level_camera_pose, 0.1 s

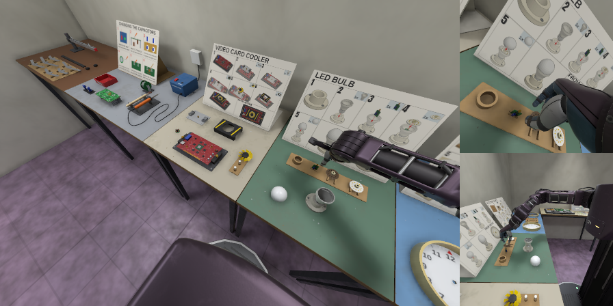R 345 463 311, 0 100 -1, 68 1 73, 11, tips 13 23 105, 13 56 106, 5 36 62, -8 34 55, -18 33 50. Base. Camera 547, 0 80 60, 100 0 0
R586616328500600499568501573011t500500500i500500500m500500500r500500500l500500500 B500500500

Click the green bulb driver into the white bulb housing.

R585616330500600500569500572007t500503499i500497500m499500500r500500499
